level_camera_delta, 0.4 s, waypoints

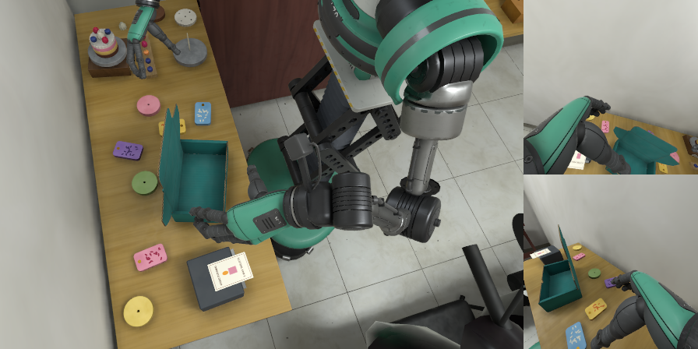R -226 800 679, 41 81 -41, -71 0 -71, 96, tips 15 -12 123, 21 106 124, 4 106 125, -13 107 122, -28 104 102. L -25 572 221, -43 66 62, 75 -12 65, 96, tips 15 12 123, 21 -106 124, 4 -106 125, -13 -107 122, -28 -104 102. Base. Camera 1792, 6 91 41, 100 -6 0

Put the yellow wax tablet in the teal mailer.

R499558500 L499557500500500500500 B500500500
